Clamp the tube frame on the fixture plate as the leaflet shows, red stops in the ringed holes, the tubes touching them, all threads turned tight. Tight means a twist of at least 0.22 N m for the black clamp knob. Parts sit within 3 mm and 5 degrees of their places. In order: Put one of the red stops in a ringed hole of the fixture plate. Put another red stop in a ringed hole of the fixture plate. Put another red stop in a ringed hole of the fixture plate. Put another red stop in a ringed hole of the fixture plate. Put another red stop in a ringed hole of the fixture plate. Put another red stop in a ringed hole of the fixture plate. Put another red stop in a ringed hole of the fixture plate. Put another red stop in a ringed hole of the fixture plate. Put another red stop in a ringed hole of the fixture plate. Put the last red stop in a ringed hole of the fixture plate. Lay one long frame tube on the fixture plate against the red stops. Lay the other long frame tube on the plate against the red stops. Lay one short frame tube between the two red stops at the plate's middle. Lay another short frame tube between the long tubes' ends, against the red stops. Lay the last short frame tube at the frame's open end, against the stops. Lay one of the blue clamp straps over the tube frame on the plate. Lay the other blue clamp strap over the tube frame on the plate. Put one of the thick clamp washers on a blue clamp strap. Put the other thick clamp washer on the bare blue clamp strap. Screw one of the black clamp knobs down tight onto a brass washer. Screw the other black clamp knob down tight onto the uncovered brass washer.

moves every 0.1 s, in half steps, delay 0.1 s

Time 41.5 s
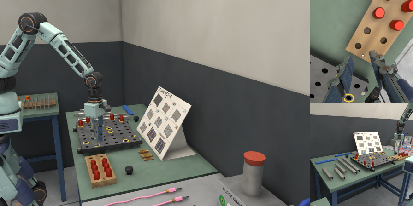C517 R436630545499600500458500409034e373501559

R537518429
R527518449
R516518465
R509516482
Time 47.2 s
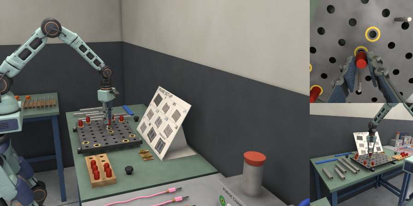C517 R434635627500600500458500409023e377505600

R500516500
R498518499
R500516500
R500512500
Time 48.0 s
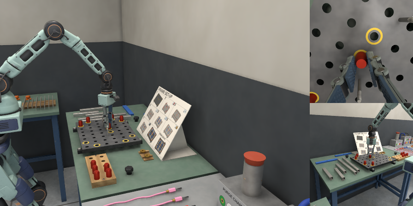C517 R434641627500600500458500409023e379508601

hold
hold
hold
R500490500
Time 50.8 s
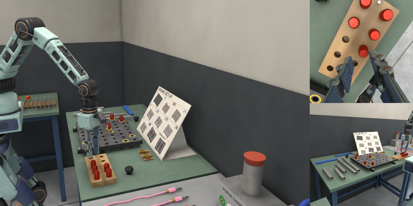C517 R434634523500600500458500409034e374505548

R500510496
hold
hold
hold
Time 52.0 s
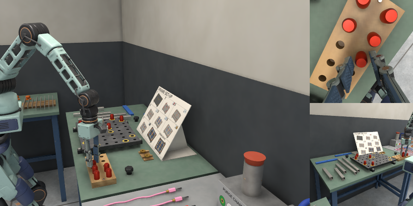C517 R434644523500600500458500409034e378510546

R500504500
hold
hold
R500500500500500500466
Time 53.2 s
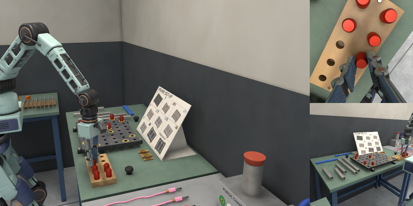C517 R434642523500600500458500409023e378510546

R501422516
R501416537
R502422557
R503434576
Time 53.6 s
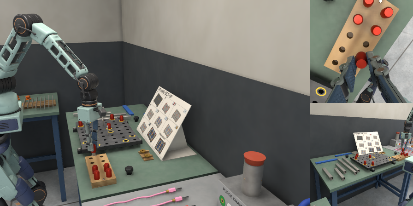C517 R434625528500600500458500409023e371501551

R504446588
R503460594
R505470599
R505478599
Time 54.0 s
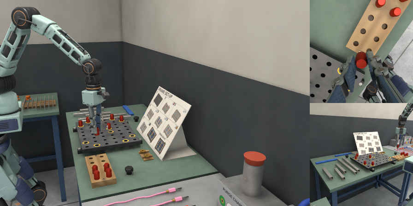C517 R435614548500600499458499409023e365494562

R506480600
R504484601
R504486601
R505488602
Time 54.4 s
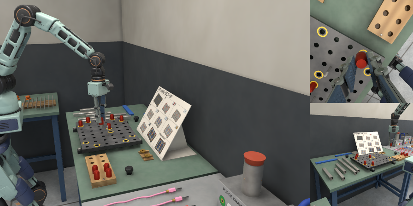C517 R436610570500600499458499409023e363491571

R505492602
R503500603
R503508603e514510530
R505524599
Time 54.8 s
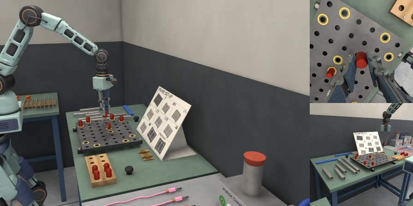C517 R437609593500600499458499409023e364492580

R505540590
R503560576
R504572558
R503570538
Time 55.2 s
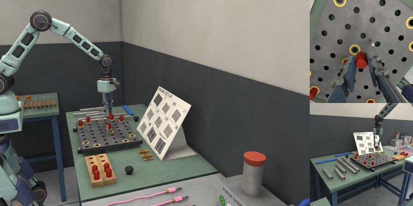C517 R438618610499600499458499409023e371497587

R501562519
R499548506
R499536502
R500518500
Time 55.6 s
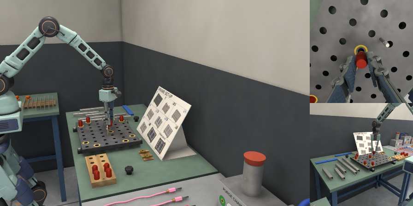C517 R438633616500600500458500409023e377504592

hold
hold
hold
R500500500
R500502500
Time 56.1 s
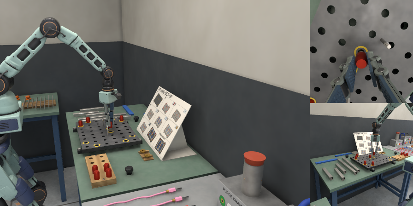C517 R438634616500600500458500409023e378505592

R500508500
R502512501
R502516501
R500516500
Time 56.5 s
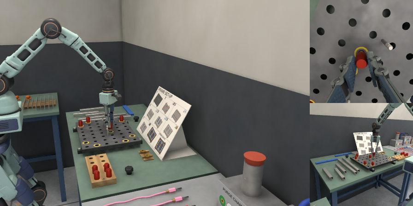C517 R438636616500600500458500409023e379506592

R498518499
R498518499
R500516500
R500508500
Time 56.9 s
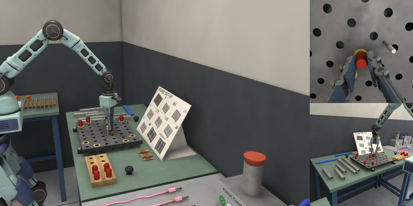C517 R438641616500600500458500409023e381508593

R500502500
hold
hold
R500502500500500500511
hold
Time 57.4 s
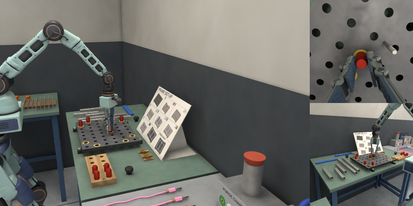C517 R438641616500600500458500409023e382508593

hold
hold
R500490500
R500470500
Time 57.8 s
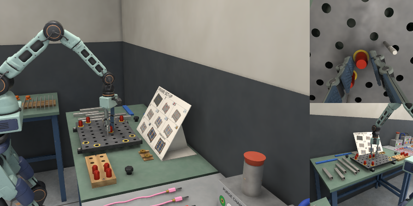C517 R438641616500600500458500409034e382508593

R503448495
R507432486
R517434464
R528448433
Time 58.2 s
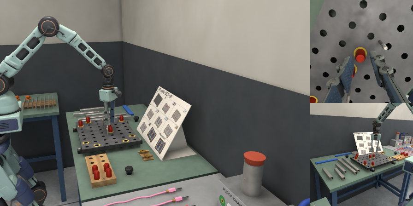C517 R439629613500600500459500409034e377503591

R535468412
R537484402
R533496402e513508448
R529502400
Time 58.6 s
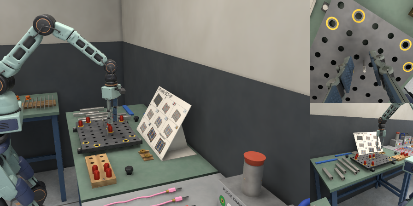C517 R447623594500600500458500409034e376501582

R526508398
R521510398
R517512398
R512512398
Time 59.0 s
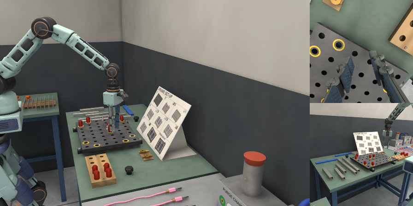C517 R452624572500600500458500409034e380504571

R509514396
R504514396
R500514396
R496514399
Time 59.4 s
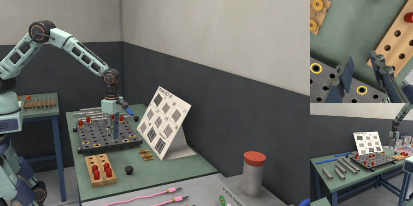C517 R453628549499600500458500409034e382508561

R494516400
R491520401
R488520410
R488520428
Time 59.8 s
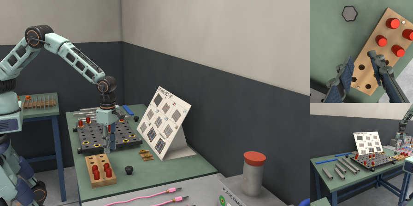C517 R452631527500600500458500409034e382513550

R490520450
R494520468
R496516482
hold
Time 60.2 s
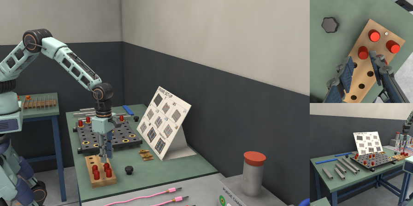C517 R450636517500600500458500409034e382517544

hold
hold
hold
R500514500
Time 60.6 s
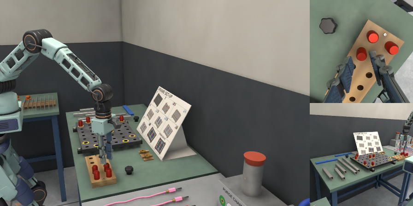C517 R450636516500600500458500409034e382517543

R500528500
R500530500
R500524500
R500518500
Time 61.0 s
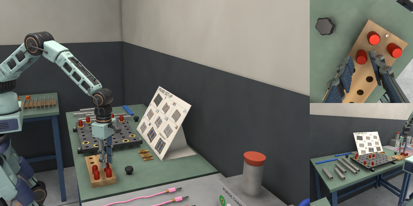C517 R450641516500600500458500409034e384519543

R500514500
R500512500
R500508500e497504492
R500504500
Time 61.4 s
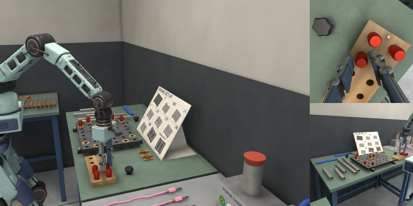C517 R450644516500600500458500409034e385521542

hold
hold
R502500501500500500466
hold
R500500500
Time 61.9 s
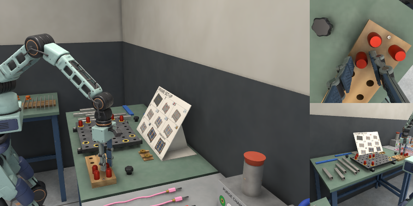C517 R450645516500600500458500409034e385522541

hold
hold
hold
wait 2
R500480500
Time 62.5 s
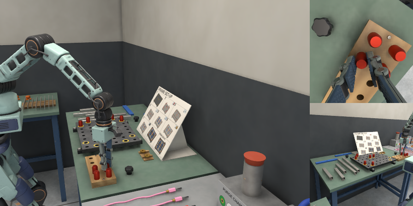C517 R450645516500600500458500409023e385522541

R500460500
R502436505
R502428517
R509442548
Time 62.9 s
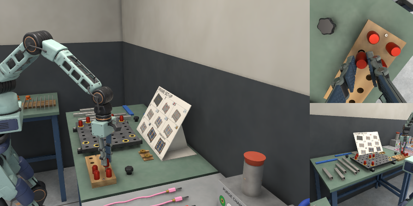C517 R450637517500600500458500409023e382517543

R518466577
R523488593
R525496599
R523502598
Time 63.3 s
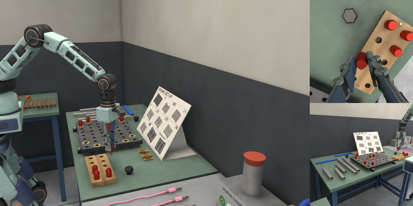C517 R453628531500600500458500409023e382512551

R523502598
R523502598
R524500601
R524502601
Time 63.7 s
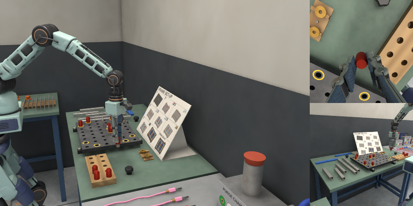C517 R459629553500600499458499409023e385512562

R525502599501500498500
R523502598
R522504600
R523508598
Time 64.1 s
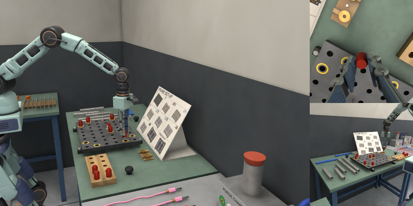C517 R464629575500600500458500409023e389515573

R522510592
R518512577
R514512559
R509514539
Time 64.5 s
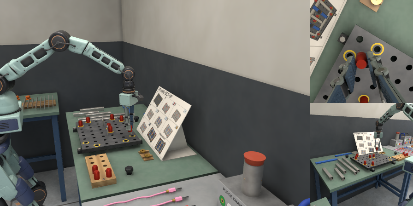C517 R469632595500600499458499409023e392521583

R506516523
R503510508
R501502503
hold
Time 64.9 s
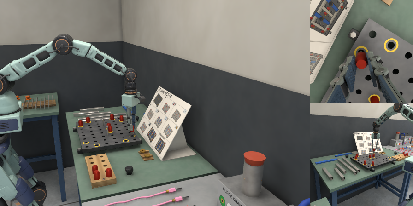C517 R470635601500600500458500409023e394524586

R500498500
hold
R501504498
R501510498
R501514498e506510492
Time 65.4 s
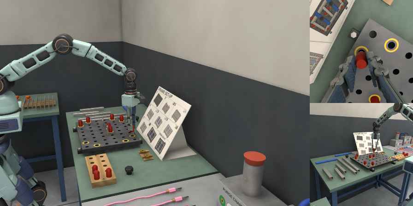C517 R470635601500600500458500409023e394524586

R500516500
R500516500
R500518500
R500518500
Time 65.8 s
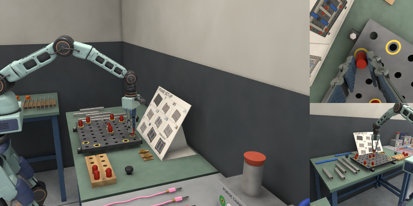C517 R471638601500600500458500409023e395526585

R500512500
R500504500
hold
hold
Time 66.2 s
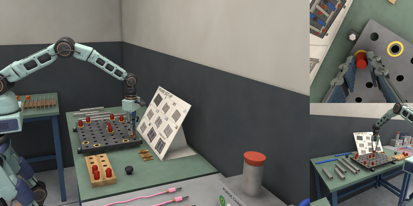C517 R471641601500600500458500409023e396528586

R500502500500500500511
hold
hold
hold
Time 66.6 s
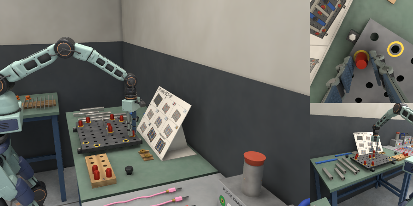C517 R471642601500600500458500409034e396528586

R500488500
R500470500
R497446496
R494424490
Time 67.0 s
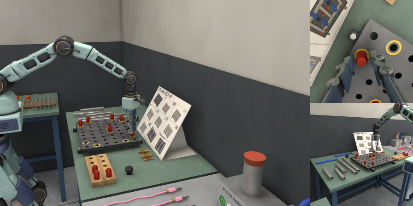C517 R471637601500600500458500409034e395526586

R488430467
R475460431
R467488404
R465502398
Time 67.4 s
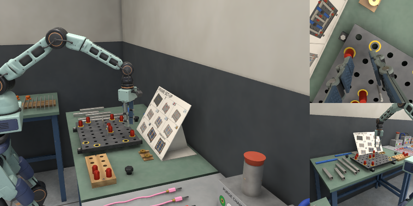C517 R467625590501600500458500409034e389516581

R464508400
R463510397
R463508397
R463508397
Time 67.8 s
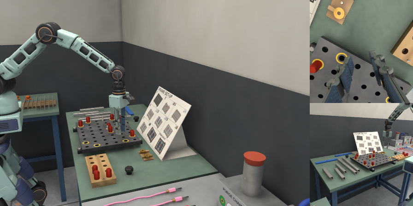C517 R458627567501600500458500409034e385510570

R463508397
R463508397
R464508400
R462510399
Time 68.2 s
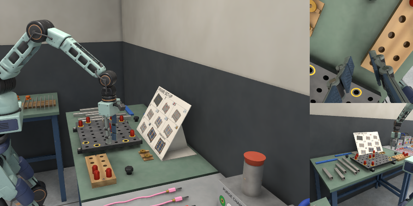C517 R450629545501600500458501409034e380507559

R463512397e484504444
R465516398
R468518409
R472518424
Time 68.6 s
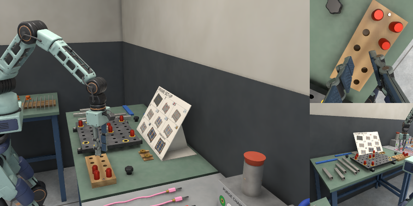C517 R442632523500600500458500409034e376508548

R480518447
R488520467
R494516481
hold
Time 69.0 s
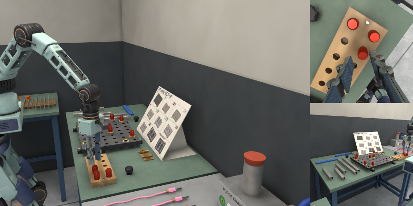C517 R438636512500600500458501409034e375511541

hold
hold
R500516500
R500528500
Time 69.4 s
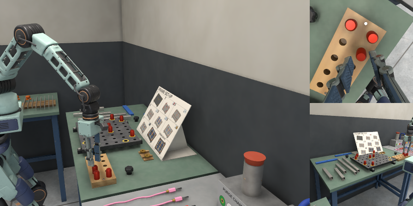C517 R438636512500600500458500409034e376511540

R501530503
R501524503
R500518500
R500514500
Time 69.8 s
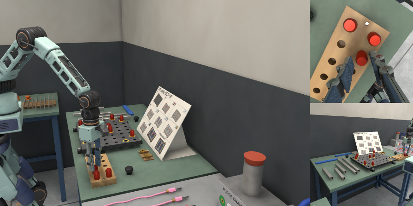C517 R438642512500600500458500409034e378514540

R500510500
R500508500
R500504500
hold
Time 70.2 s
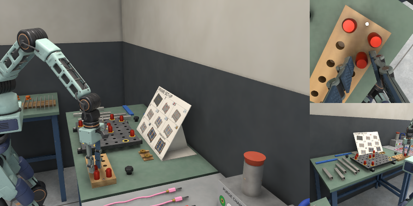C517 R438645512500600500458500409034e379516539

R500500500500500500466
R500500500
hold
hold
